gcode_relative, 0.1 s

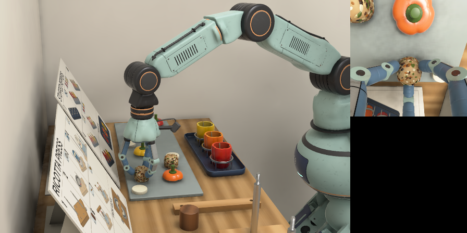R 556 301 43, 1 1 -100, 31 95 1, 35, tips 0 -24 147, 22 13 147, -23 13 147. Camera 482 1495 616, -1 -94 -33, -100 0 2

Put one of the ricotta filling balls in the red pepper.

G91 G1 X0.0 Y0.0 Z0.0 A0.0 B0.0 C0.0 S19.5
M100 (thumb) 0.0 3.0 -1.7
M100 (index) -4.5 -3.3 -1.8
M100 (middle) 4.5 -2.4 -1.8
